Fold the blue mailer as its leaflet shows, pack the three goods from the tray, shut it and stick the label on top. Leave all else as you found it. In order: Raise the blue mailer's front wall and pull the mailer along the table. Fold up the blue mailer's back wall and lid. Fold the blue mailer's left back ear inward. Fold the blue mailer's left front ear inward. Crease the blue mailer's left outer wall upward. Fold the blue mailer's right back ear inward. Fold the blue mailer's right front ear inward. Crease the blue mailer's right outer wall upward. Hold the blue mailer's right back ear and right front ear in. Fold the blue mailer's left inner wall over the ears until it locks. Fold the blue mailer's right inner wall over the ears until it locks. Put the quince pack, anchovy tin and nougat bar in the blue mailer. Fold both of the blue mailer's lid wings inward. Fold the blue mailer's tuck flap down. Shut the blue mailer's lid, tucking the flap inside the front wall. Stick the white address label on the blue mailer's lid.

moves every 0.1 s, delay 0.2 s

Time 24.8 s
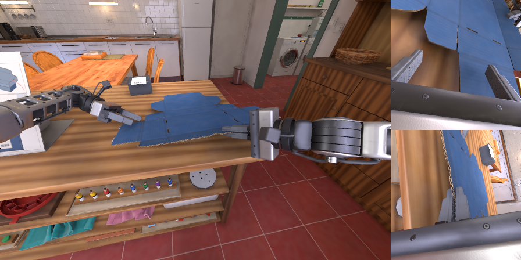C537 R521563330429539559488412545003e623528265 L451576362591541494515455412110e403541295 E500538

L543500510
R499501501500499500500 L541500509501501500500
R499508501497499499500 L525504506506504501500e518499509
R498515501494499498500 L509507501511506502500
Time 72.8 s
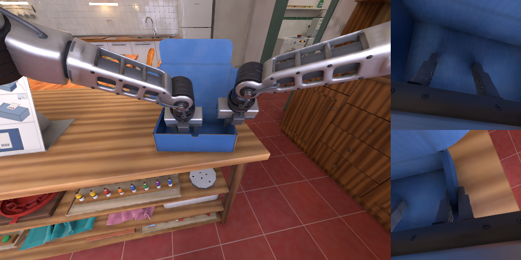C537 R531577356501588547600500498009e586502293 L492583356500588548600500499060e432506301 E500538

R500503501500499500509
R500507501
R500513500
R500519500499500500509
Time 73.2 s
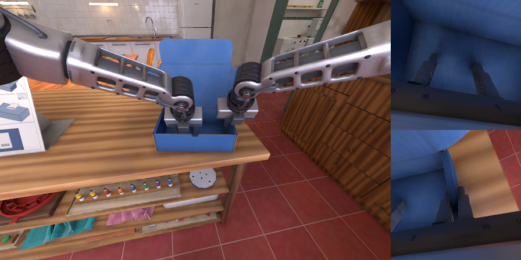C537 R531577356501588548600499499010e586502293 L492583356500588548600500499060e432506302 E500538

R500523500e501515507
R500519501e504514505
R500518501e503514505
R500519502
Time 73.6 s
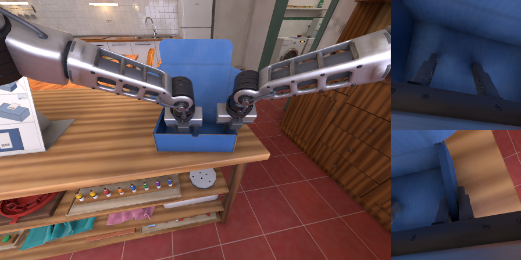C537 R531581356501588547600499498010e586505295 L492583357500588548600500499060e432506302 E500538

R500520502
R500520503
hold
hold
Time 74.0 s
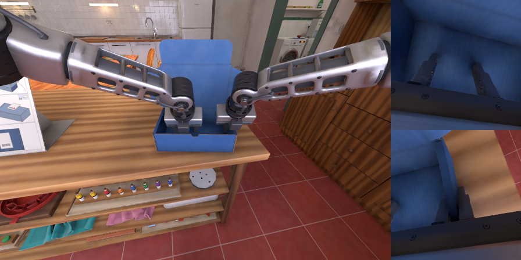C537 R531582356501590545600499498010e587507296 L492583357500587549600500499060e432507302 E500538

R501511503504499500515
R501502503
R501494503
R500487503
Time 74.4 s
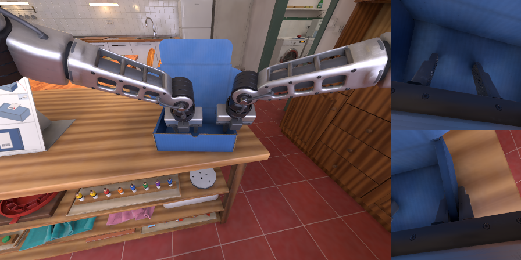C537 R531582355501590544600500499025e587507295 L492583356500587548600500499060e432506302 E500538

R500488503
hold
hold
hold
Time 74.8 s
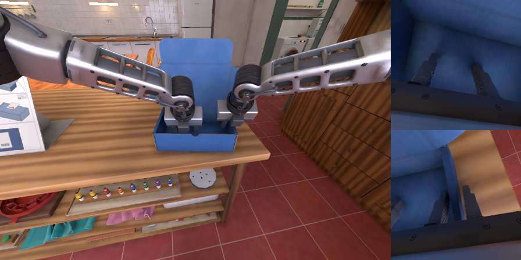C537 R531578356501588547600499499025e588505294 L492583356500588548600500499060e432506301 E500538

R500478500 L499488499
R500455498 L499466498
R501443493e505476483 L498449495
R503447488e506478482 L495449490
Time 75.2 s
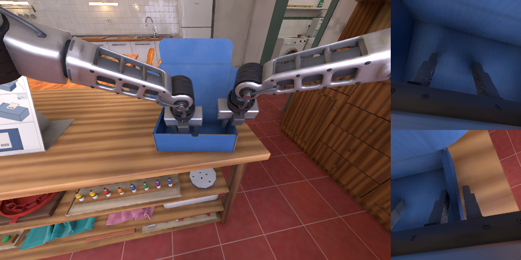C537 R531571355501588547600500499025e589501290 L492580355500588547600500499060e431503299 E500538

R505456482499496500500e513484480 L490454484
R506466476499490500500e519491479 L485459478499502501500
R507477476499482499500 L483469473496511503500
R506488478499475499500 L481479470492520505500
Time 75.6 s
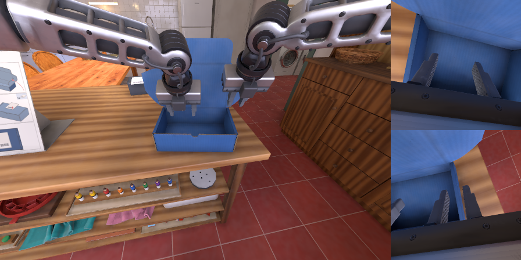C537 R532550349499588547600500503025e594494282 L488558350501588547600500499060e424494292 E500538

R505494479499472499500 L477486468490524506500
R506496477499472499500 L474490465490524506500
R507498475499471499500 L471494463490524506500e468504482
R508500474499471499500 L470496463490525507526
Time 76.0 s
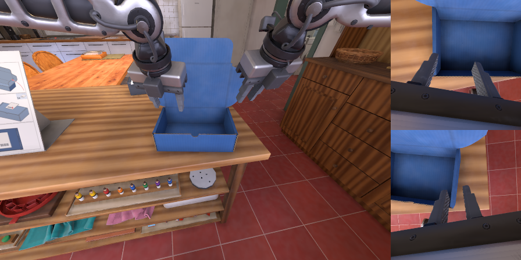C537 R535544339483589543592499539025e606499275 L479549337506593536595505470060e409494285 E500538

R508502473499471499500 L469498463490525507500
R508504473499471499500 L469501463490525507500
R509504473499471499500 L471503467489525506500
R510505474499471499540e512513487 L474505471489525506500
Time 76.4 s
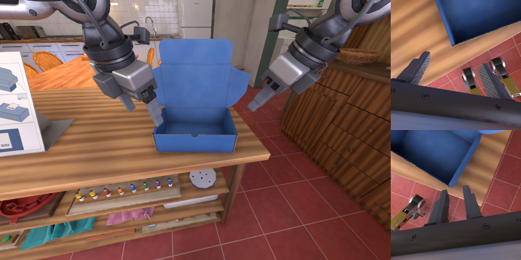C537 R538544327468590531567498574025e615508269 L466547321507598520577507437086e396498277 E500538

R509506475499471499500 L481508478490524507500
R508507477499471498500 L487508485491522507500
R508508480499471498500 L493505493494514504500
R507508483499471499500 L498502498497505501500
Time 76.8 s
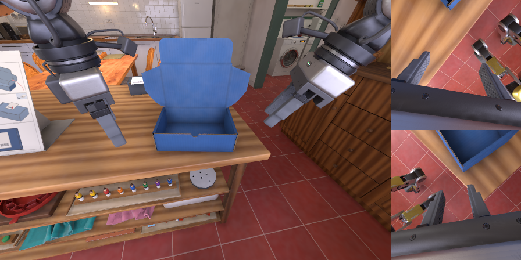C537 R542546316459590514529498596065e620513264 L457549309502600504549502413086e392502275 E500538

R506508486499472499500 L500501500e501497499
R504507490499474499500 L500501500500500500500
R502504495500483499500
R500502499500494500500
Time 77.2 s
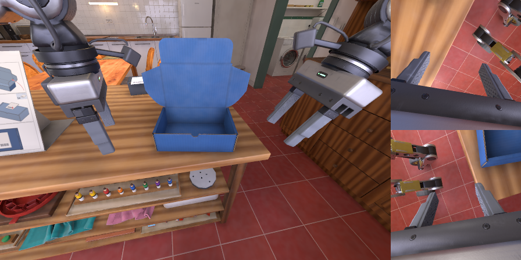C537 R545549309459591495487500599065e620516266 L455550308500600500541500409086e392502274 E500538

hold
hold
hold
hold
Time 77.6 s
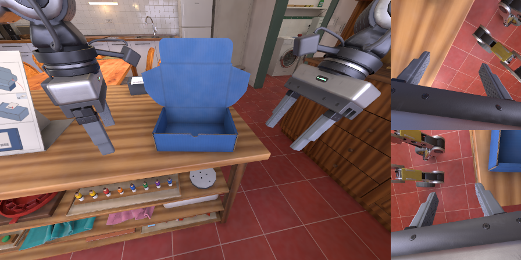C537 R545550308460591491477500597065e620516266 L455550308500600500541500409086e392502274 E500538

R500500499
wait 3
B500500501
B500500505
B500500511
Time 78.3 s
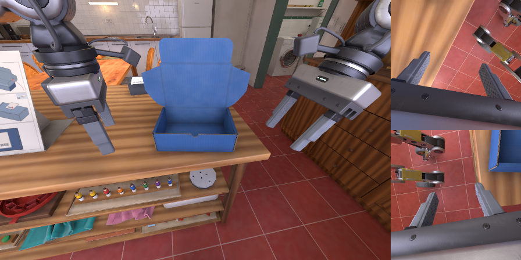C537 R545550308460591491477500597065e620516266 L455550308500600500541500409086e392502274 E500538

B499500517
B499500523
B499500529
R499500500 B499500535
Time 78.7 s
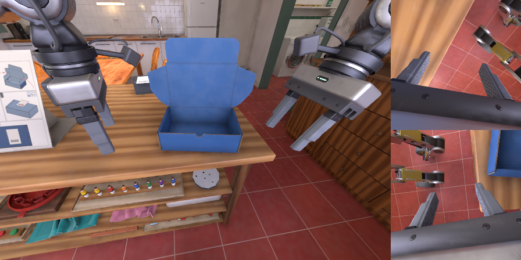C537 R545550308460591491477500597065e620516266 L455550308500600500541500409086e392502274 E500538

B498500540
B498500545
B498500549
R500500500500499500500 L499500500 B498500554
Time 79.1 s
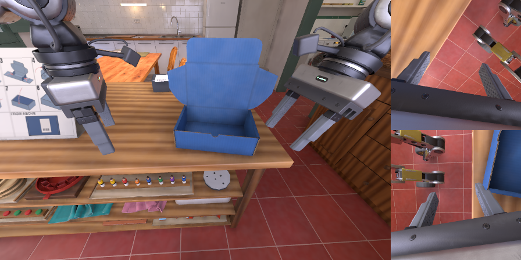C537 R545550308460591491477500597065e620516266 L455550308500600500541500409086e392502274 E500538

B498500559
B498500564
B497500567
B497500570
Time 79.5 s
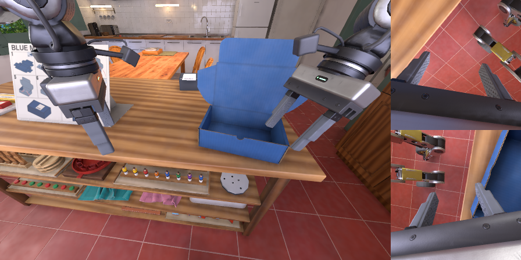C537 R545550308460591490476500597065e619516266 L455550308500600500541500409086e392502274 E500538

R499500500 B497499573
B497499577
B497500579
B497500581
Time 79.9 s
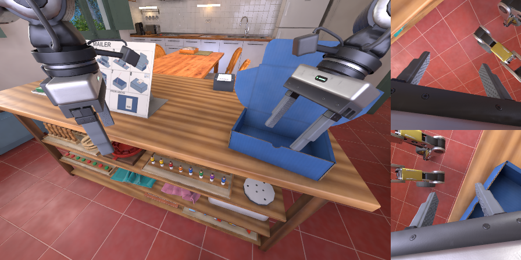C537 R545550308460591490476500597065e619516267 L455550308500600500541500409086e392502274 E500538

B497500582
B497500584
B497500585
B497499585
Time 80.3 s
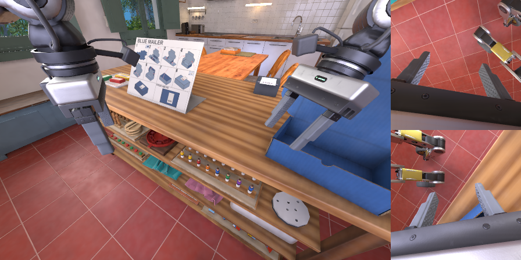C537 R545550308460591490476500597065e619516267 L455550308500600500541500409086e392502274 E500538

B497499585
B497500585
B497500584
B497500582
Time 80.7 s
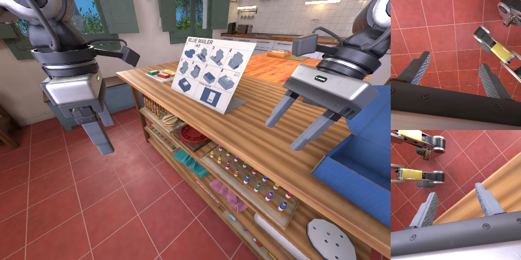C537 R545550308460591490476500597065e619516267 L455550308500600500541500409086e392502274 E500538

B497500581
B497500579
B497500576
B497500573
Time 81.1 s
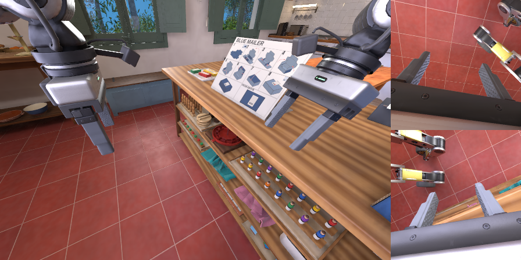C537 R545550308460591490476500597065e619516267 L455550308500600500541500409086e392502274 E500538

B497500571
B497500567
B498499563
R501500500 B498499559
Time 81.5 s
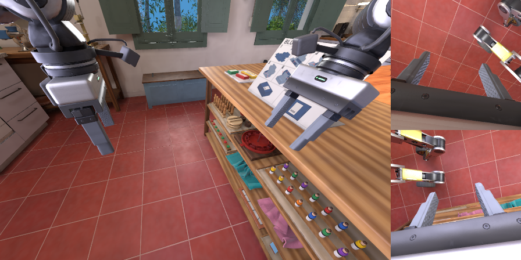C537 R545550308460591490476500597065e619516267 L455550308500600500541500409086e392502274 E500538

B498500555
B498500550
L500500500 B498500544
B498500539
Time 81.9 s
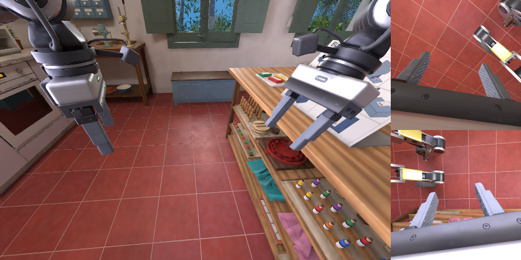C537 R545550308460591490476500597065e620516266 L455550308500600500541500409086e392502274 E500538

B499500534
B499500529
R501500500 B499500523
L501500500 B499500517
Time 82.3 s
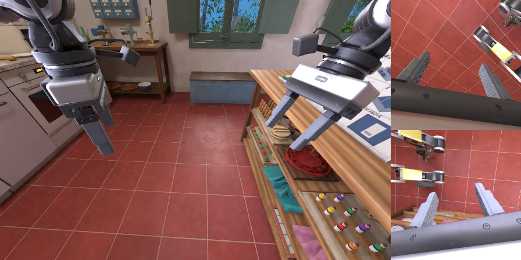C537 R545550308460591490476500597065e619516266 L455550308500600500541500409086e392502274 E500538

R501500499500501500500 B500500511
B500500505
R500500500 B502500501
B505500500
